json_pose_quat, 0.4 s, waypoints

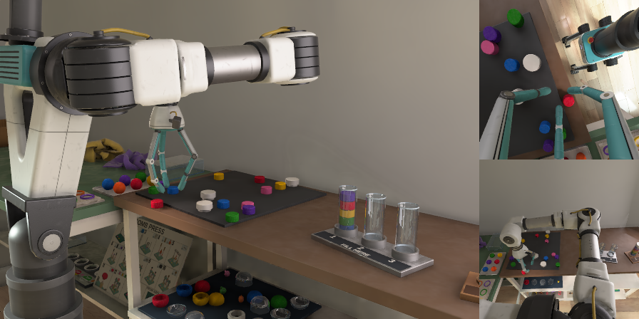R 369 106 62, 1 -1 -100, -69 73 -1, 41, tips 0 -27 199, 23 13 199, -23 13 199. Base. Camera -293 -916 388, 64 73 -21, 75 -66 0
{"arm": {"position": [0.369, 0.106, 0.062], "rotation": [0.002, -0.369, 0.929, -0.005], "gripper": 0.041, "thumb": [0.000, -0.027, 0.199], "index": [0.023, 0.013, 0.199], "middle": [-0.023, 0.013, 0.199]}, "base": [0.000, 0.000, 0.000]}

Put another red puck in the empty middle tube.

{"arm": {"position": [0.356, 0.145, 0.040], "rotation": [0.003, -0.374, 0.927, -0.001], "thumb": [0.000, -0.026, 0.199], "index": [0.022, 0.013, 0.199], "middle": [-0.023, 0.013, 0.200]}}
